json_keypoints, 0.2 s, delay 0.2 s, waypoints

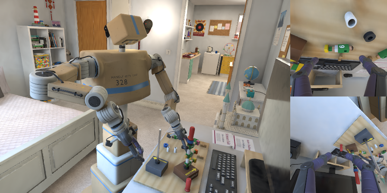R 470 -239 980, 33 45 -83, -81 59 0, 36, tips 0 -26 146, 0 26 147. L 442 198 803, 45 31 -84, -57 82 0, 109, tips 0 63 146, 0 -62 146. Base. Camera 939 -695 1464, -67 66 -33, 69 72 5
{"right": {"points": [430.6, -293.1, 1079.4, 492.8, -255.2, 980.0, 448.0, -222.2, 980.2], "thumb": [0.0, -26.4, 145.8], "index": [0.0, 25.9, 146.7]}, "left": {"points": [388.4, 161.5, 903.4, 406.0, 251.5, 802.7, 479.0, 145.2, 803.0], "thumb": [0.0, 63.2, 146.1], "index": [0.0, -62.4, 146.4]}, "base": [0.0, 0.0, 0.000]}

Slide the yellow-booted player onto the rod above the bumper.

{"right": {"points": [428.9, -291.1, 1079.7, 491.5, -253.9, 980.4, 446.6, -221.0, 980.0], "thumb": [0.0, -26.0, 145.9], "index": [0.0, 26.6, 146.7]}, "left": {"points": [387.4, 164.4, 903.0, 405.9, 254.5, 802.5, 478.7, 147.9, 803.2], "thumb": [0.0, 62.8, 145.8], "index": [0.0, -62.5, 146.7]}, "base": [0.3, 0.6, 0.000]}
